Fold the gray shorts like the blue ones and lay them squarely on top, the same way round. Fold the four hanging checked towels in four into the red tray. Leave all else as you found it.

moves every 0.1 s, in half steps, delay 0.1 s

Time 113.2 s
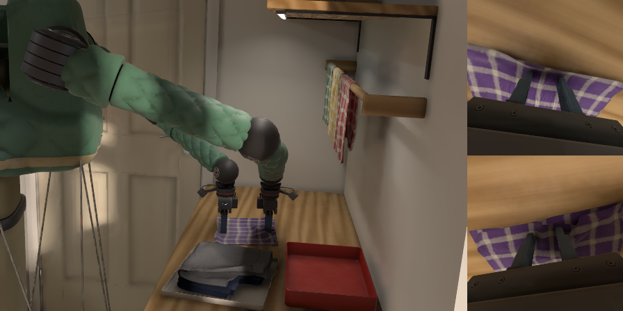C514 R534689719500600500500500400037e510580606 L494689718500600500500500600044e419598813

L498504500500500500503
hold
hold
R498504496500500502495 L498504498500500500494
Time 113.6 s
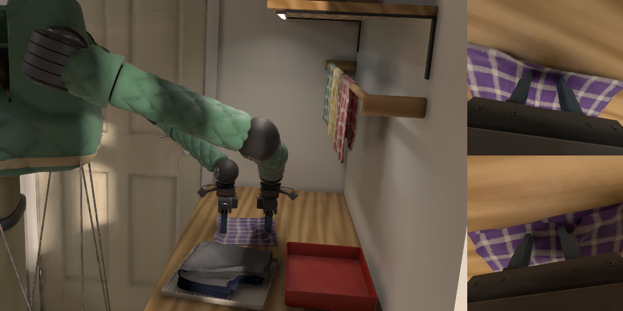C514 R534689719501600500500500400045e510580606 L494689718500600500500500600047e419598813

hold
R498504496500500500500
L498504500500500500497
R498504498500500500494 L498504500500500500494
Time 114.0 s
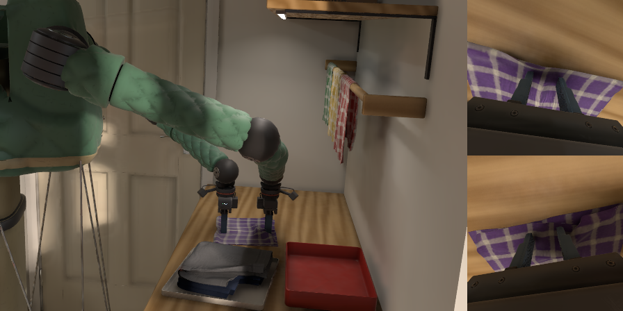C514 R534689719500600500500500400041e510580606 L494689718500600500500500600041e419598813

hold
L498504498
hold
R498504496500500500494 L498504498500500500494
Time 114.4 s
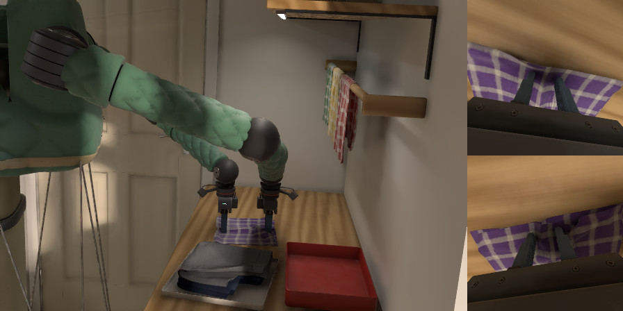C514 R534689719500600500500500400035e510580606 L494689718500600500500500600036e419598813

hold
hold
hold
R498504496500500502494 L498504498500500500494
hold
